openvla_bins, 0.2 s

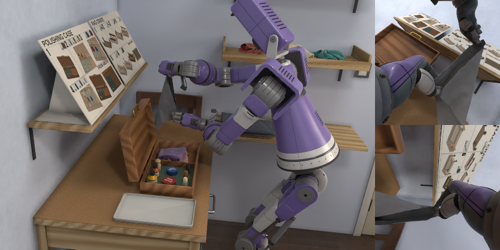R -101 -248 1778, -5 7 100, -95 -32 -3, 0, tips 16 40 124, 17 53 125, 7 45 63, -10 43 56. L -67 -52 1824, -79 -20 58, 56 13 82, 7, tips 15 -31 125, 15 -63 126, 7 -43 74, -10 -40 66. Base. Camera 826, 5 -92 -39

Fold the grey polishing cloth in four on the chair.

128 128 128 128 128 128 0 128 128 128 128 128 128 128 128 128 128 128 128 129 129 128 128 128 128 20 128 128 128 128 128 128 128 128 128 128 128 128 128 128 128
